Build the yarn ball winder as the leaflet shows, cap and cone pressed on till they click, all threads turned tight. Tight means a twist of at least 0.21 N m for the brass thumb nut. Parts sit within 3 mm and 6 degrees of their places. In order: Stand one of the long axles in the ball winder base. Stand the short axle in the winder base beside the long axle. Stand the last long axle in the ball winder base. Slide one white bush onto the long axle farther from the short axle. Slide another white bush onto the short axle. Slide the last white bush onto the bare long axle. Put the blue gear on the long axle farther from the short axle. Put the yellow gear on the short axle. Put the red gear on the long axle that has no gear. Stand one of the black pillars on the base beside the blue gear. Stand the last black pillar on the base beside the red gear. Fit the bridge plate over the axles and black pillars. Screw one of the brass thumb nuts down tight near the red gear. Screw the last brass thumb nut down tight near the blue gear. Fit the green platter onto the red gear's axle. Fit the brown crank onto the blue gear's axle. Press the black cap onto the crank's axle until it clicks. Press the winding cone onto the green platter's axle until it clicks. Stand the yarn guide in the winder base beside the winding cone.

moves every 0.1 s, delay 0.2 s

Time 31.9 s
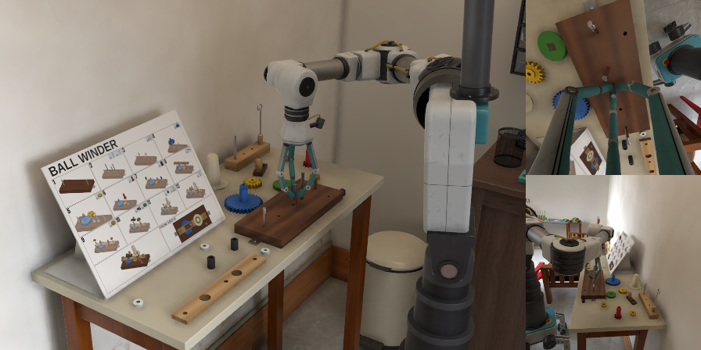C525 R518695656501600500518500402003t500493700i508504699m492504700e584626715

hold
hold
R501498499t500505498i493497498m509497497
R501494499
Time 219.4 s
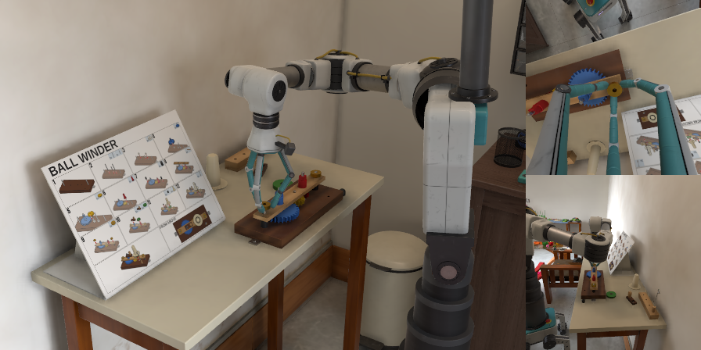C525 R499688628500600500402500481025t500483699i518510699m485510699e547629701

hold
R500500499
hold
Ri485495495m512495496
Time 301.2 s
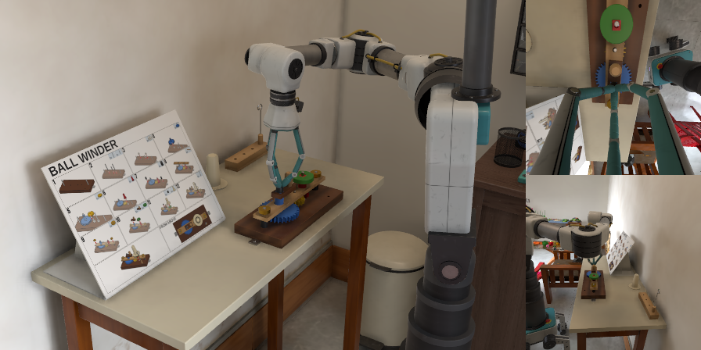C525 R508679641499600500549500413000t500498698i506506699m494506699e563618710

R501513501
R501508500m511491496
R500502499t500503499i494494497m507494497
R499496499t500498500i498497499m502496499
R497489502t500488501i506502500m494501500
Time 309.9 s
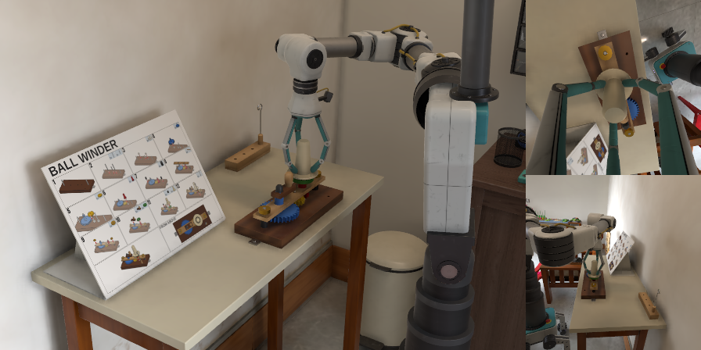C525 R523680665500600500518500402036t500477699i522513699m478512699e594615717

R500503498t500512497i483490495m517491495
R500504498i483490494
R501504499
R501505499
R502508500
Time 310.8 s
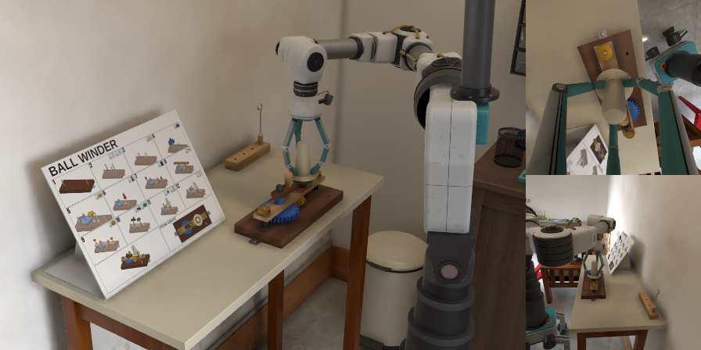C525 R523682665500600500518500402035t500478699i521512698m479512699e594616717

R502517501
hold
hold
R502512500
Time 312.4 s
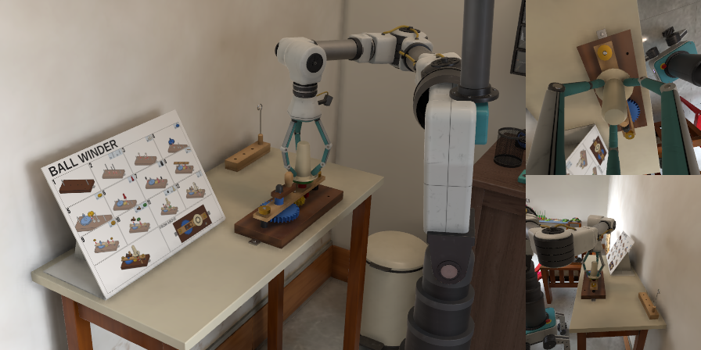C525 R523682665500600500518500402046t500472698i526515698m475515698e594616717

R501497498i499499500
R501489498i498499500
R500479499t500499500i499500500
R500467499t500497501i501501501m498501501e502489501
R500458499t500500501i500500501m500500501
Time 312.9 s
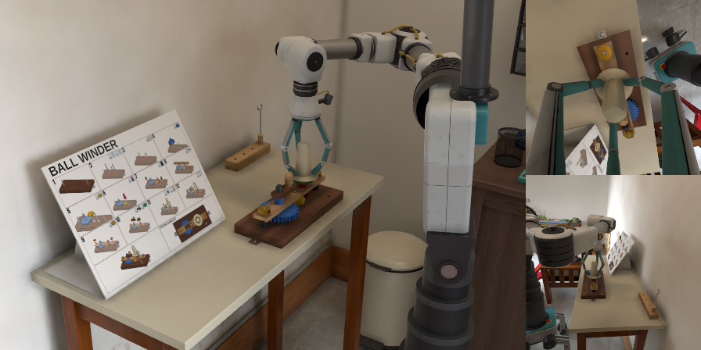C525 R523679665500600500518500402045t500471698i525515698m475515698e593616717

R500449502t500507501i495497501m505497501
R498445510t500501500i499499500m502499500
R491456530t500506498i492495498m508495498
R485473551500501500500t500504500i497498500m503498500
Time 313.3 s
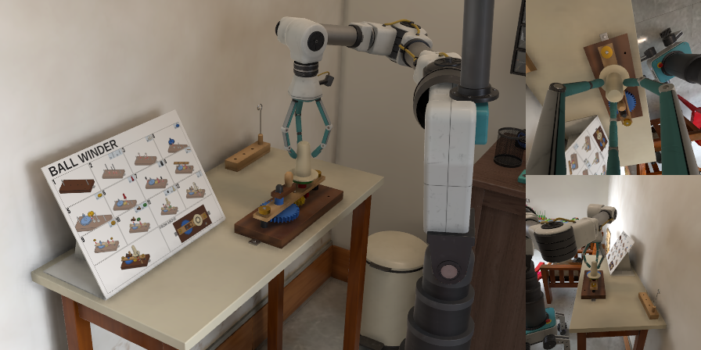C525 R522664666500600500518500402040t500474700i523513699m477513699e592611717

R481489568500502500500t500503501i498499501
R479498576t500499501
R478502578501502500500t500505498i492495498m508495498
R478503578501502500500t500502500i499499500m501499500
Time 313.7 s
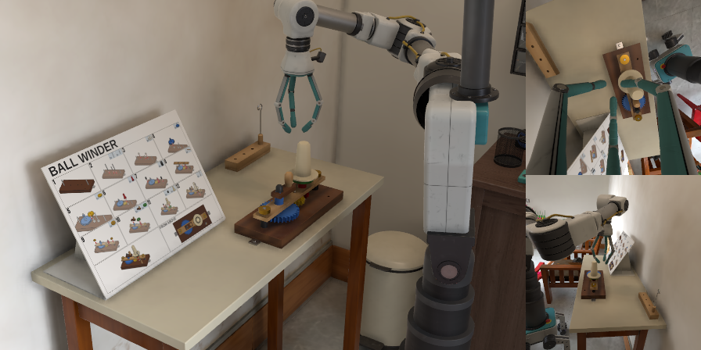C525 R517658685500600499517499401033t500477700i520512699m480512699e595611717

R478503578501503500500t500503499i497498499m503498499
R478503577501503501500t500498501i503502501m497502501
R478503577501503501500e485499499
R478503576e477496499
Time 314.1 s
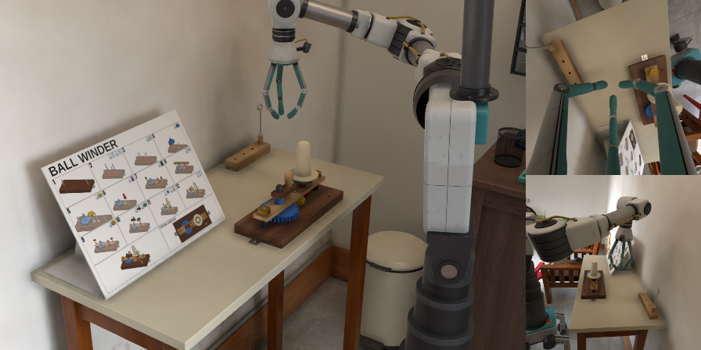C525 R509659711501600499514499401025t500480699i516509698m484509698e594611717

R479503572502502501500
R480503567502502501500
R482501558
R485501550502502500500
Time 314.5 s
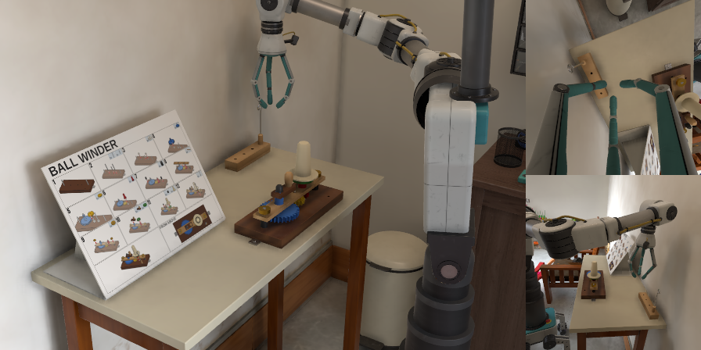C525 R502661736500600498512498401029t500479699i518510699m482510699e586610716

R488503540
R491505531
R494507520
R497507511
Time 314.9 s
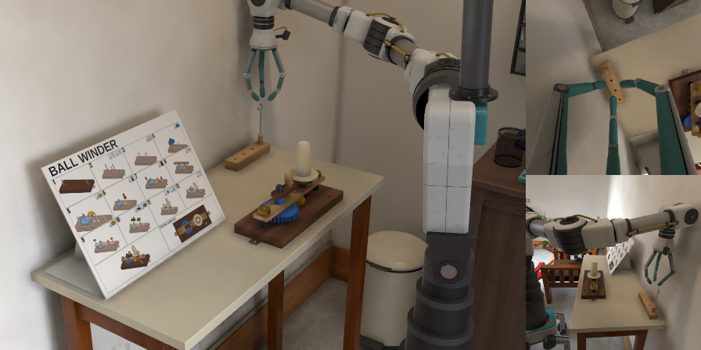C525 R497662751500600499510499401029t500479699i518510699m482510699e577609715

R499505503
hold
hold
hold
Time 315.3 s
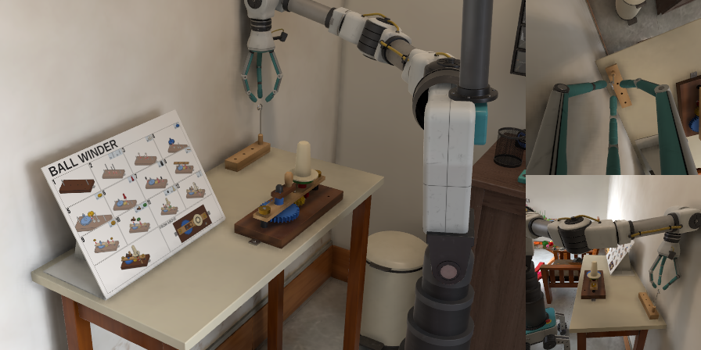C525 R496665755500600500510500400029t500479699i518510699m482510699e575609714

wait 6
R501498498
hold
hold
R501502498
R501506498
R501513498
R501519498
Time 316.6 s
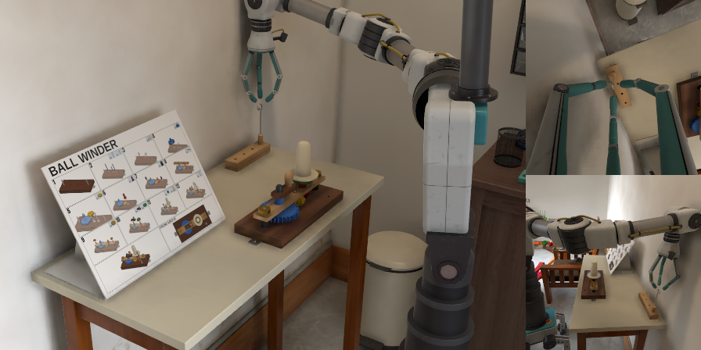C525 R496665754500600500510500400029t500479699i518510699m482510699e575610714

R501526498
R501532499
R501536499
R501539499
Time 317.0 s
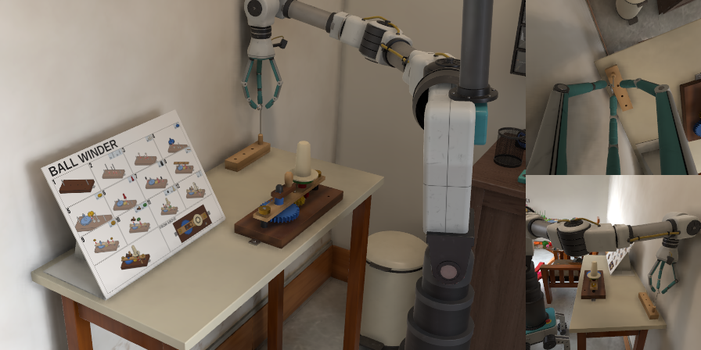C525 R496672754500600500510500401029t500479699i518510699m482510699e576613715

R501538498
R501535498
R501529498
R501523499t500502500i499499500m501499500
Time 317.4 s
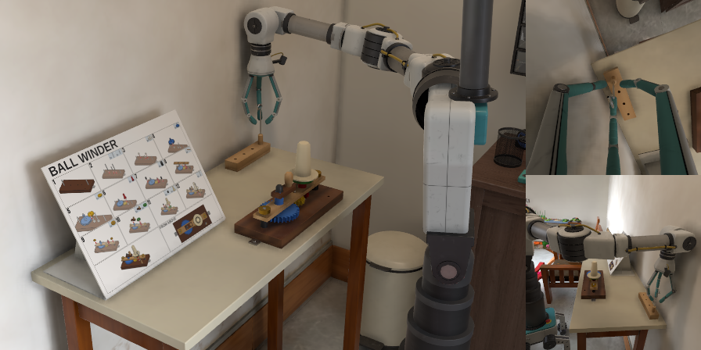C525 R496685754500600500510500400029t500479699i518510699m482510699e577617715

R501517498t500505500i497498500m503498500
R501511498
Rt500505500i497498500m503498500
Rt500505500i497498500m503498500
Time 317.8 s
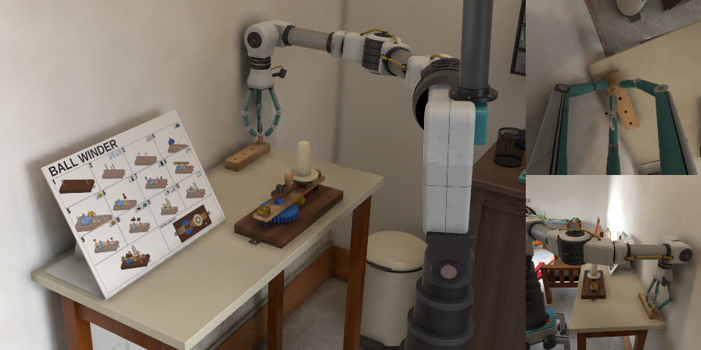C525 R496693754500600500510500400024t500482699i516509699m484509699e577620715

Rt500505500i497498500m503498500
Rt500505500i497498500m503498500
Rt500505500i497498500m503498500
Rt500501500i500501500m500501500
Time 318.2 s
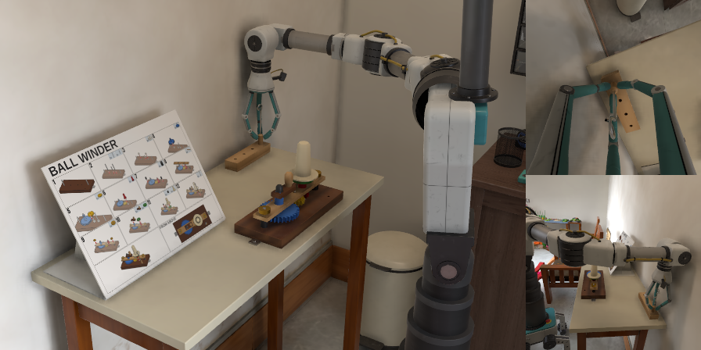C525 R496694754500600500510500400014t500488699i513507699m487507699e577620715

Rt500504498i495497498m505497498
Rt500507497i491495497m509495497
R501496499t500506498
R501491498501500501500
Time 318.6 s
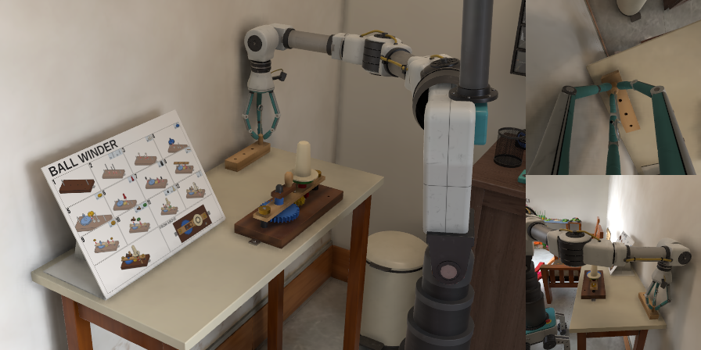C525 R496694754500600500510500400012t500490699i512507699m488507699e577620715

R501487498
R502484498501500502500
R503482495
R506481490500499501500
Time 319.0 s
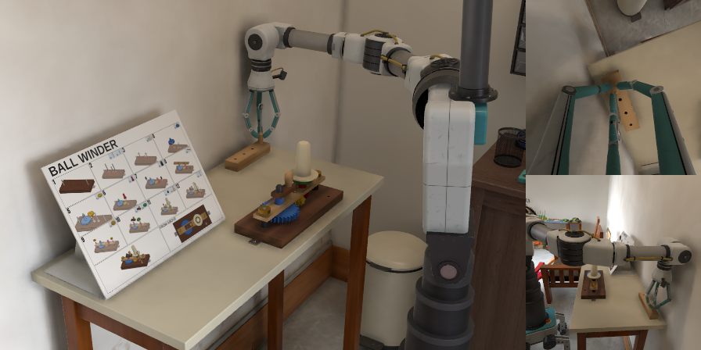C525 R496692754499600501510501400011t500491699i512507699m488507699e578619715

R510481481500497500500
R515484471500495500500
R520486461500493500500
R525488452500491500500
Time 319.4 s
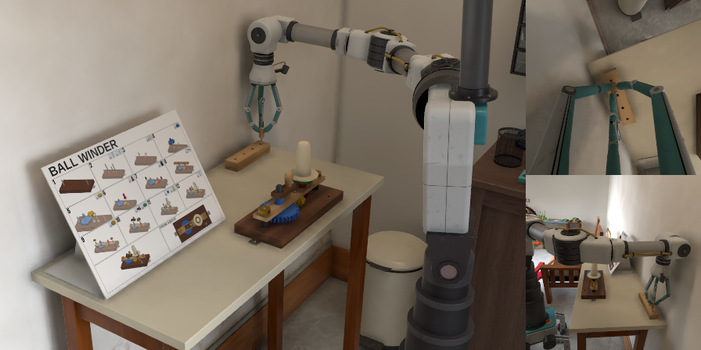C525 R498687751498600501512501401011t500491699i512507699m488507699e584617716

R529488444500488499500
R533487436499485499500
R535486431499482499500
R537486429499480499500
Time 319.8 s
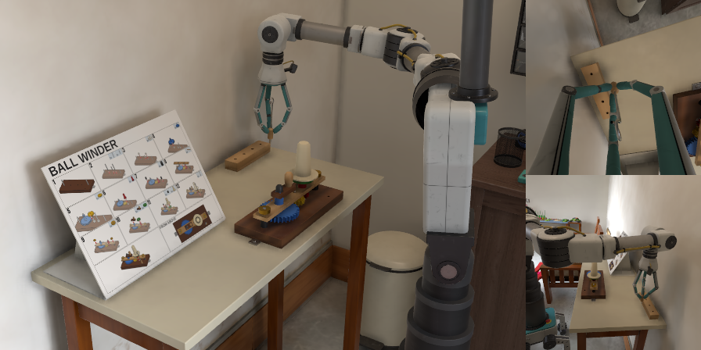C525 R506683736498600502522502403011t500491699i512507699m488507699e597615717

R538486427499479499500
R538486427499478499500
R537485427499478499500
R537485427499478499500
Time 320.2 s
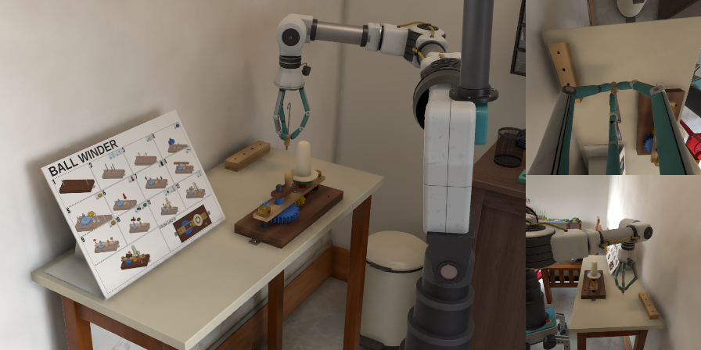C525 R518679713499600502544502410011t500491699i512507699m488507699e609613716

R537485428498480499500
R537486428498481499500
R535492432499483499500
R531501439499486499500
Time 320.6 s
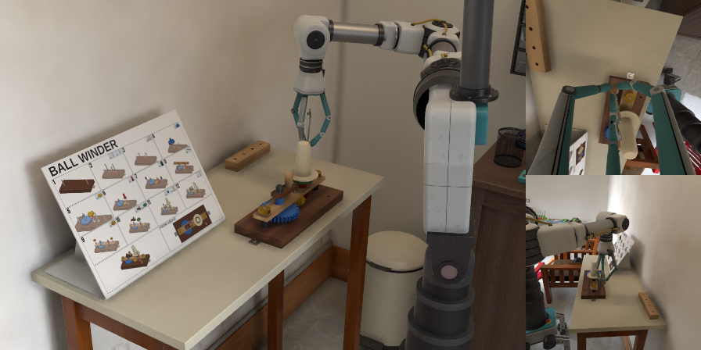C525 R530674689499600501564502423011t500491699i512507699m488507699e615611715

R524515454499489499500
R514529472499493499500
R507536487499496499500
R502535495
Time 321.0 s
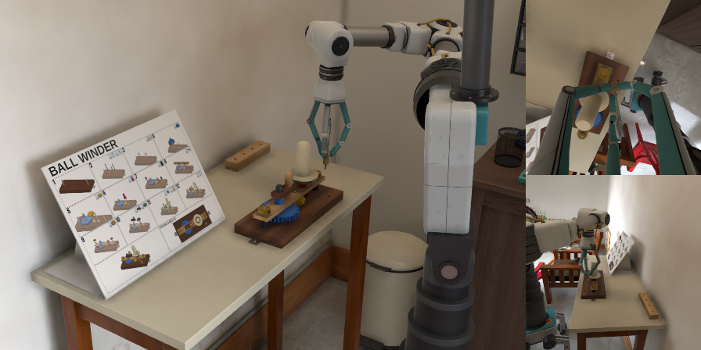C525 R540676671499600501575501434011t500491699i512507699m488507699e616611715

R501528498
R501519498
R501511498
hold
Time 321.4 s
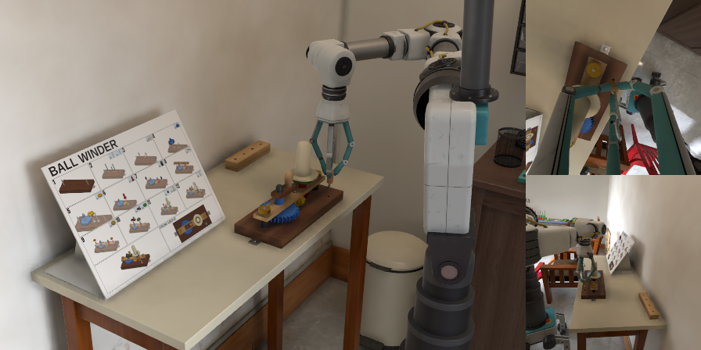C525 R541687669500600500577500436011t500491699i512507699m488506699e616612715

R500501499
hold
hold
hold
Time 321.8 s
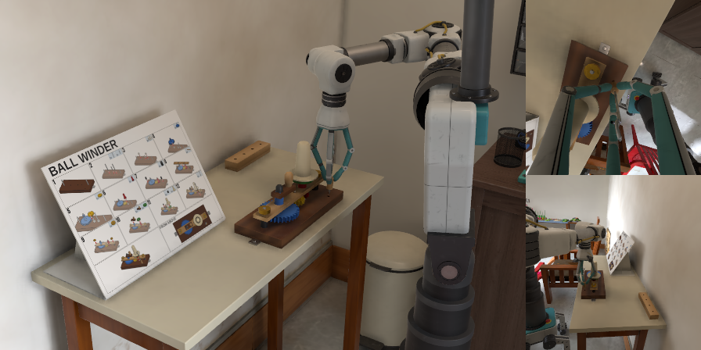C525 R541689669500600500577500436011t500491699i512507699m488506699e616612715

hold
hold
Ri491495497m509496497
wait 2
R500499499500501499500
R499500499500501497500
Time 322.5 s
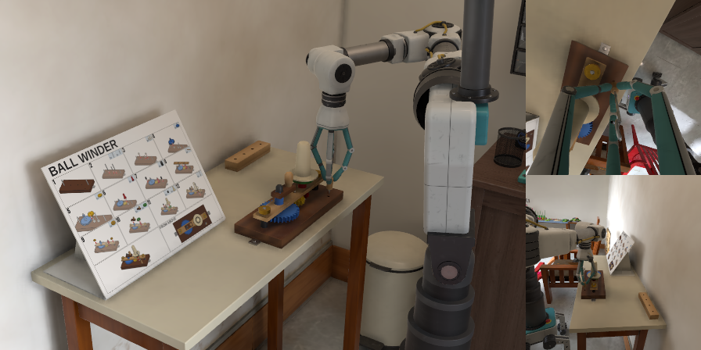C525 R541689669500600500577500436011t500491699i512507699m489507699e616612715

R498500499500502495500
R497500499500502495500
R498501499
R499502499
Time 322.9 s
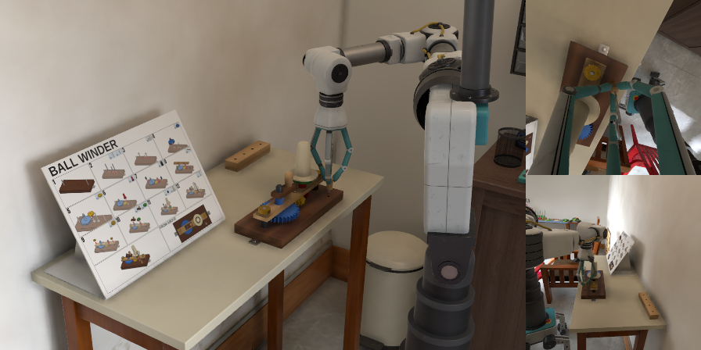C525 R540690669504600500576496435011t500491699i512507699m489507699e612614716

R500503499
R500503499
R501503499
R501503499
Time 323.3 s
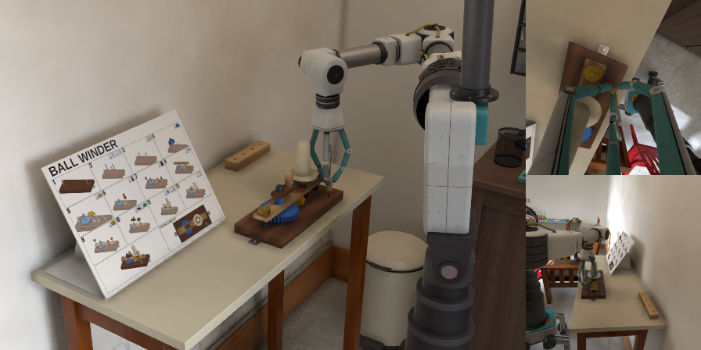C525 R540691669505600500575496434011t500491699i512507699m489507699e611614716

hold
hold
hold
hold
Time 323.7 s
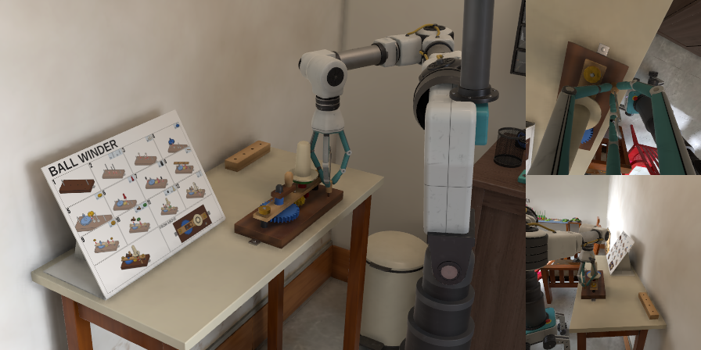C525 R540692669505600500575496434011t500491699i512507699m489507699e611614716

hold
R501503498
R501506498
R501508498
R500506498
hold
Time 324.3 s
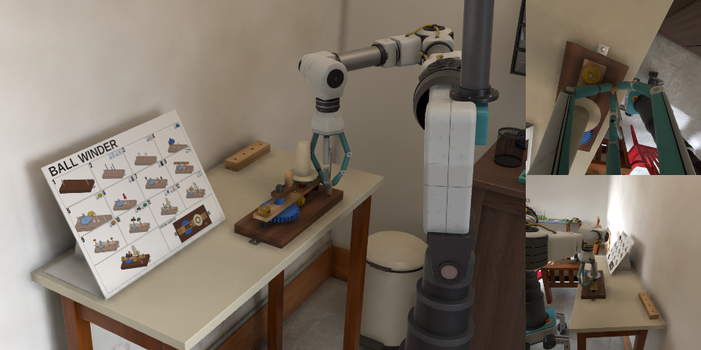C525 R540694669506600500575495434011t500491699i512507699m489507699e611615716

R500501498
hold
hold
hold
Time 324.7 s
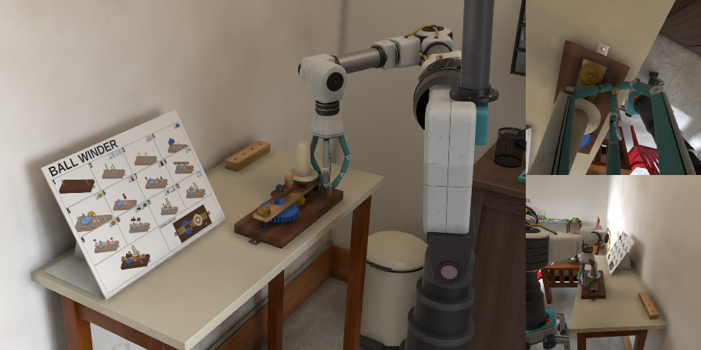C525 R540695669505600500575496434011t500491699i512507699m489507699e611615716

Rt500503499i492497497m506497498
R502498498t500501500i497499499m502499499
Rt500499500i501500500m499500500
Rt500499500i501500500m499501500
Rt500498500i502501500m499501500
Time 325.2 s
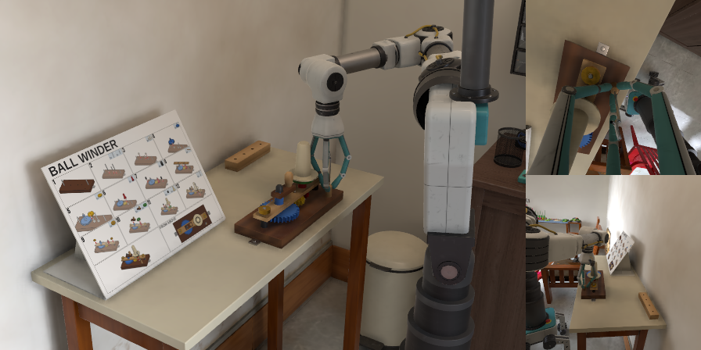C525 R540695669505600500575496434013t500490699i512507699m488507699e611615716

R500498499t500498500i502501500m498501500
R500494499t500497500i502501500m498501500
R500488499t500496500
R501481499t500491500i505503500m494503500
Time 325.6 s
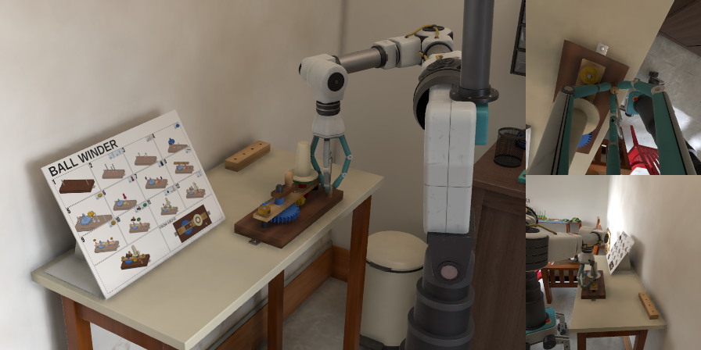C525 R541695669505600500575496434018t500487699i514508699m486508699e611615716

R501476499t500489500i508505500m492505500
R501470499
R500466498t500496500m497502500
R500461498
